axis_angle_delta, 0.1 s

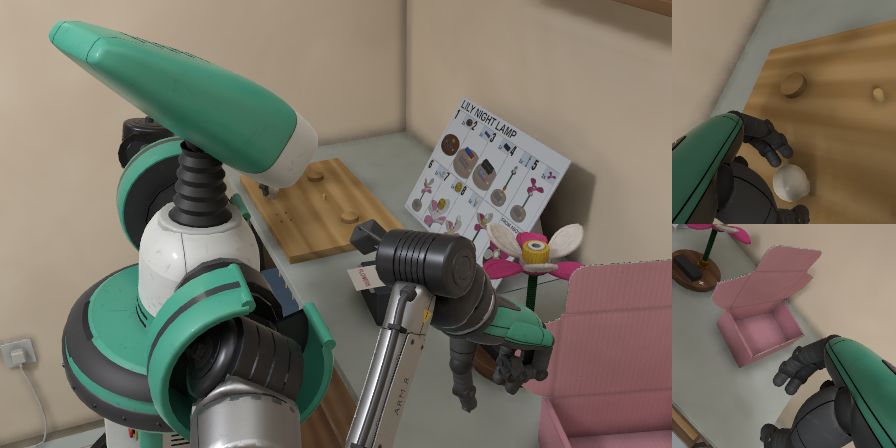R 278 -319 1135, -1 0 -100, 96 30 -1, 37, tips 15 21 124, 24 73 125, 6 73 126, -10 40 66, -21 39 60. L 321 818 854, -1 1 -100, -69 -72 0, 47, tips 15 -16 124, 24 -78 125, 6 -77 125, -10 -40 66, -21 -39 60. Base. Camera -39 -837 1649, 26 84 -47, 95 -32 -4

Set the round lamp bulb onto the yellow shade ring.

right position: 0.0 0.0 0.0; gripper: 3.7; thumb: 0.0 0.0 0.0; index: 0.1 -0.1 0.0; ring: 0.0 0.0 0.0; little: 0.0 0.0 0.0
left position: 0.0 0.0 0.0; gripper: 4.1; thumb: 0.0 -0.6 0.0; index: 0.0 0.5 0.0; middle: 0.0 0.4 0.0; ring: 0.0 0.1 0.0; little: 0.0 -0.1 0.0
base: 0.0 0.0 0.0
